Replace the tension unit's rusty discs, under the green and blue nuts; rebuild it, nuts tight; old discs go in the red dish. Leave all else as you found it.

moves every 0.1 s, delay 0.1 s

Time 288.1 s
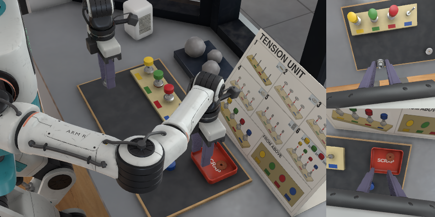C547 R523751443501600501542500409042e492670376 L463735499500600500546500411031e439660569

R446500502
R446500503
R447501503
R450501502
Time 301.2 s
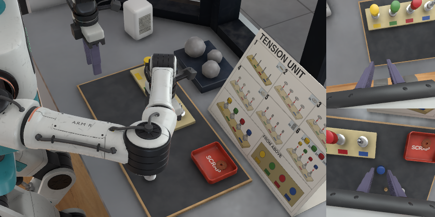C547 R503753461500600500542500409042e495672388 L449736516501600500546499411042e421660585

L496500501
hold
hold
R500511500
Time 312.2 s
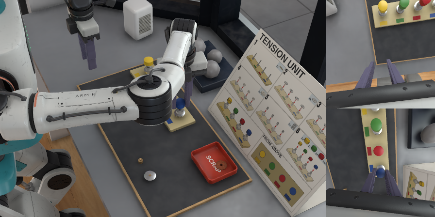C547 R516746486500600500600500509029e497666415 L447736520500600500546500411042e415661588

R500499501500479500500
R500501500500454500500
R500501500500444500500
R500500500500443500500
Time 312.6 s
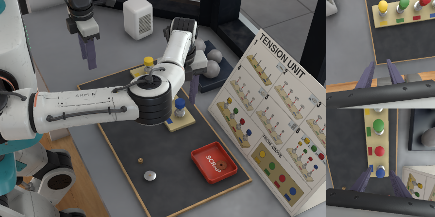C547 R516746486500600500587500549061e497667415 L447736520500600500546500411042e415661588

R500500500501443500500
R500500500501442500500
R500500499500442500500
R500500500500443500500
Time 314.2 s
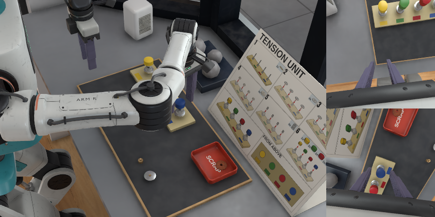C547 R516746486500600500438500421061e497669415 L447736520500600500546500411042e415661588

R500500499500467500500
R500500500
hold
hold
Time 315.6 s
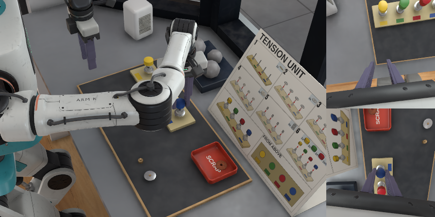C547 R516746486501600500400501494029e497669415 L447736520500600500546500411042e415661588

R500500501500557501500
R500500501500557500500
R500500501500557500500
R501500501500557500500
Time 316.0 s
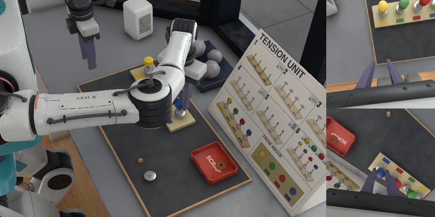C547 R516746486500600500432500573029e497668415 L447735520500600500546500411042e415660588

R501500501500557500500
R501500501500557500500
R501500501500557500500
R501500500500557500500
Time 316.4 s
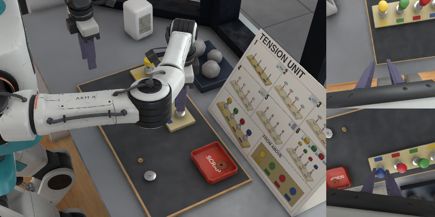C547 R516746486500600500512500599029e497668415 L447735520500600500546500411042e415660588

R501500500500557500500
R501500500500557501500e500496503
R501500500500557501500
R500500500499557500500
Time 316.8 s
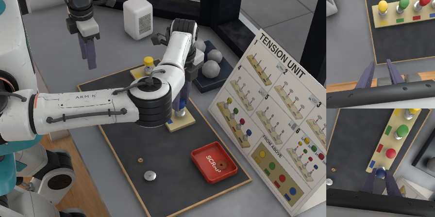C547 R516746486500600501584499554029e497667415 L447735520500600500546500411042e415660588

R500500500499553500533
R500500500500534501500
R500500500500509501500
R500500500500478500500
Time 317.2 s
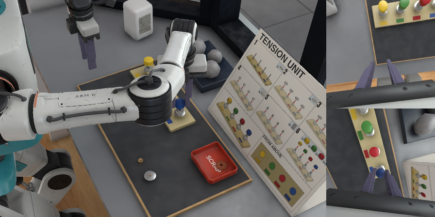C547 R516746486500600500600500506035e497667415 L447736520500600500546500411042e415660588

R500500500500454500500
R500500500500444500500
R500500500500443500500
R500500500500443500500
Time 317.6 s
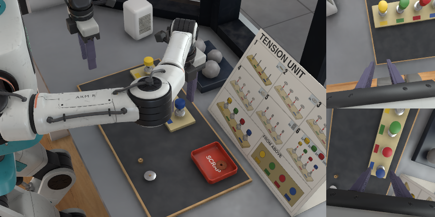C547 R516746486500600500566500575062e497668415 L447736520500600500546500411042e415660588

R500500500500443500500
R500500500501443499500
R500500500501443499500
R500500500500443500500
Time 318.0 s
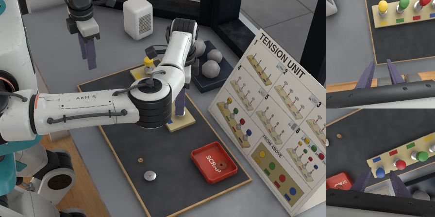C547 R516746486501600500484500599062e497668415 L447736520500600500546500411042e415660588

R500500500500442500500
R500500500500442500500
R500500500500443500500
R500500500501443500500e501497499
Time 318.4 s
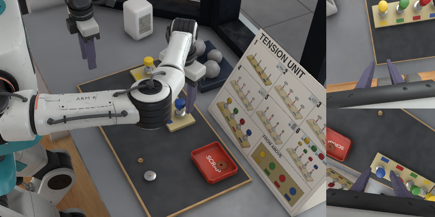C547 R516746486500600500413500550062e497669415 L447736520500600500546500411042e415660588

R500500500501443500500
R501500500500443500500
R500500500500443500500
R500500500501443500500
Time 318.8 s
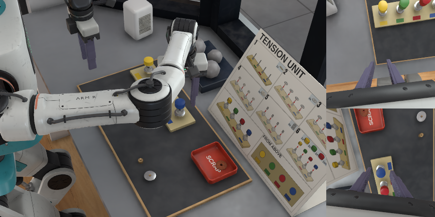C547 R516746486500600500406500465062e497669415 L447736520500600500546500411042e415660588

R500500500501443500463
R500500500500443499500
R500500500500447499500
R500500500500468500500
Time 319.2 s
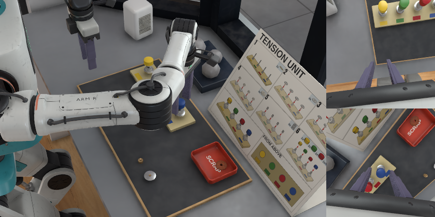C547 R516746486501600500465500406038e497670415 L447736520500600500546500411042e415660588

R500500499500489500500
hold
hold
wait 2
R501500500500525500500
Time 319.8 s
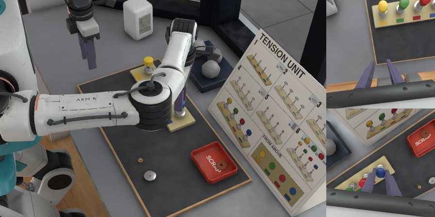C547 R516746486500600500475500403029e497670414 L447736520500600500546500411042e415660588

R501500500500549500500
R500500500500557500500
R500500500500557501500
R500500500500557501500e501495501
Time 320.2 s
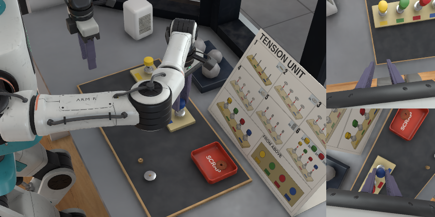C547 R516746486501600500418501443029e497670414 L447736520500600500546500411042e415660588

R500500500499557501500
R500500500499557500500
R500500500500557500500
R500500500500557500500
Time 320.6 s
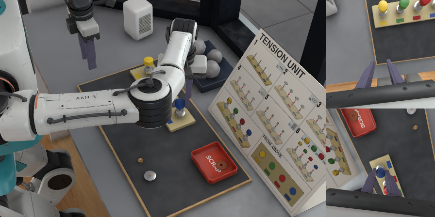C547 R516746486500600500404500526029e497668415 L447736520500600500546500411042e415661588

R500500500500557500500
R500500500500557501500
R500500500500557501500
R500500500500557500500
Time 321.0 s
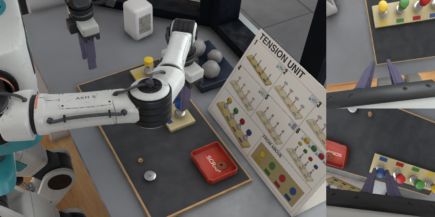C547 R516746486500600500459500591029e497668415 L447736520500600500546500411042e415661588

R500500500500557500500
R500500500500557500500
R500500500499557501500
R500500500499557501500
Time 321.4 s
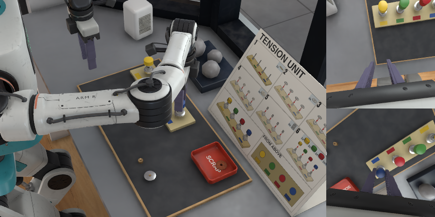C547 R516746486501600500544500590029e497668415 L447736520500600500546500411042e415661588

R500500501499557500500
R500500501499557500500
R500500501500553501533
R500500501500533501500
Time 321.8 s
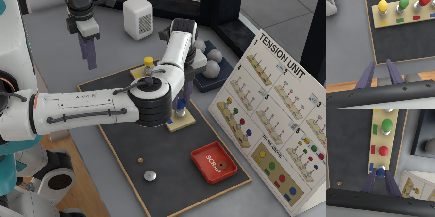C547 R516746486501600500597500524029e497667415 L447736520500600500546500411042e415661588

R500500501500509500500
R500500501500479500500
R500500501500454500500e500499501
R500500500500444500500
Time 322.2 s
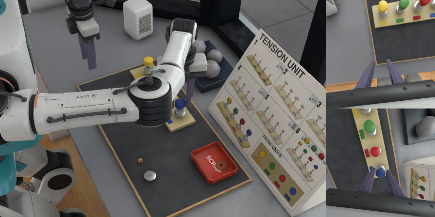C547 R516746486500600500596500529059e497667415 L447736520500600500546500411042e415660588

R500500500501442500500
R500501500501442500500
R500500499500443500500
R500500499500443499500
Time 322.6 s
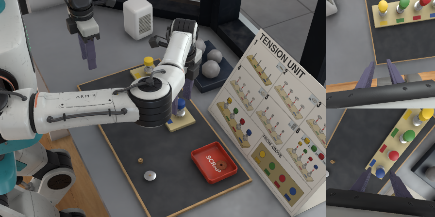C547 R516746486500600500538500593062e497668415 L447736520500600500546500411042e415660588

R500500500501443499500
R500500500500443500500
R500500500500443500500
R500500501501443500500
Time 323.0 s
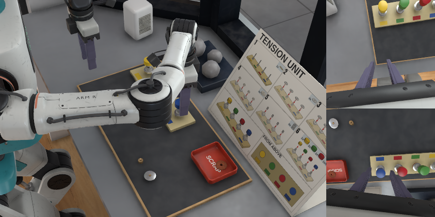C547 R516746486500600500453500588062e497669415 L447736520500600500546500411042e415660588

R500500500501443500500
R500500500500443500500
R500500500500443499500
R500500500500443500500
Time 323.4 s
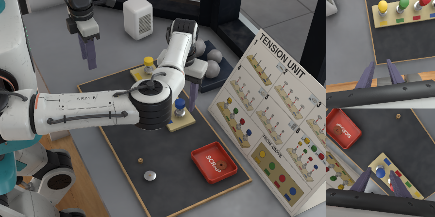C547 R516746486500600500402500519062e497669415 L447736520500600500546500411042e415660588

R501500500500443500500
R500500500501443500500
R500500500501443500464
R500500500500443500500
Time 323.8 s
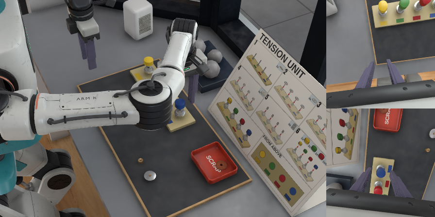C547 R516746486500600500423500437062e497670414 L447736520500600500546500411042e415660588

R500500500500447499500
R500500500500467500500
R500500500500489500500
hold
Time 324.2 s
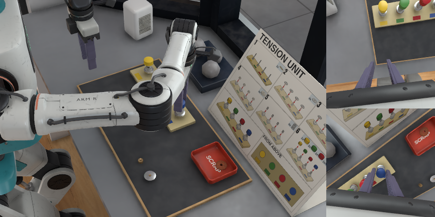C547 R516746486500600500474500403029e497670414 L447736520500600500546500411042e415660588

hold
R500500500500500500496
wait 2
R500501500500525500500
R500501500500549500500e501496501
R500501501500556500500
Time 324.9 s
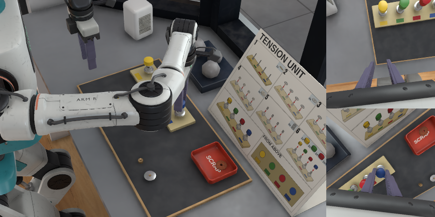C547 R516746486500600500450500413029e497669414 L447735520500600500546500411042e415661588

R500501501500557501500
R500501501500557501500
R500501501500557500500
R500500501500557500500
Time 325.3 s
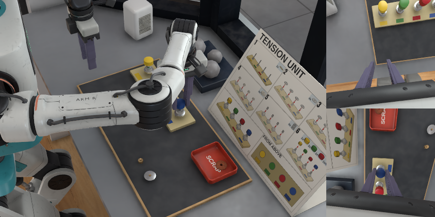C547 R516746486500600500404500472029e497669414 L447735520500600500546500411042e415661588

R500500501500557500500
R500500501500557501500
R500500501500557501500
R500500501500557500500
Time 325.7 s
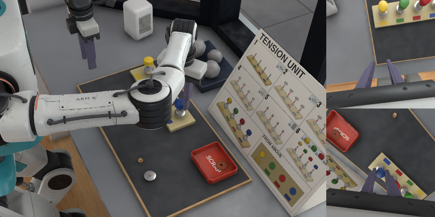C547 R516746486500600500424500565029e497669415 L447736520500600500546500411042e415661588

R501500501500557500500
R501500501500557500500
R501500500500557500500
R501500500500557500500
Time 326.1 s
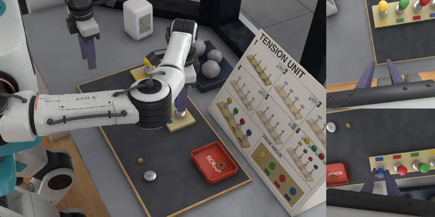C547 R516746486500600500502500600029e497669414 L447735520500600500546500411042e415661588

R501500500499557500500e500497503
R501500500499557501500
R501500500500557501500
R501500500500557500500
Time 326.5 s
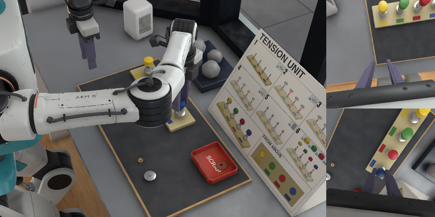C547 R516746486500600500578500563029e497668415 L447736520500600500546500411042e415660588

R500500500499553500533
R500500500499534500500
R500500500500509500500
R500500500500478500500
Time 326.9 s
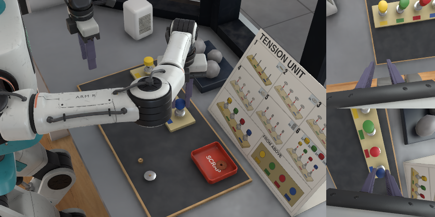C547 R516746486501600500600499505050e497667415 L447736520500600500546500411042e415660588

R500500500500454500500e500498501 Le500501500
R500501500500444500500
R500500500500443500500
R500500500500443500500
